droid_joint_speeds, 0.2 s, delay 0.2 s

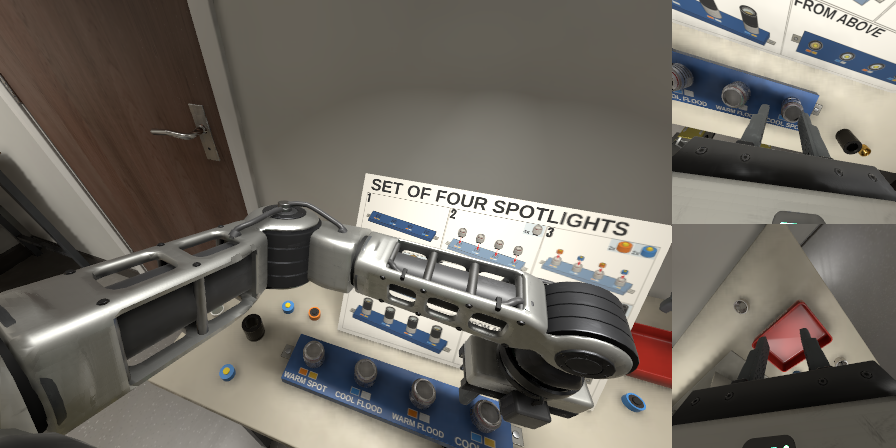R joints 84 60 -96 61 -87 78 -146, 500 -481 93, 0 0 -100, -53 -85 -1, 44. L joints 68 -12 -90 90 68 -94 101, 285 -145 78, 1 0 -100, 1 -100 0, 42. Torso joints 426. Base. Camera 120 22 505, 71 20 -67, 27 -96 0

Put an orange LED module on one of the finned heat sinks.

[0.00, 0.00, 0.00, 0.00, 0.00, 0.00, 0.00, 0.60, 0.13, 0.78, 0.09, 0.72, 0.09, 0.00, -0.70, 0.62, 0.000, 0.000, 0.000, 0.00]
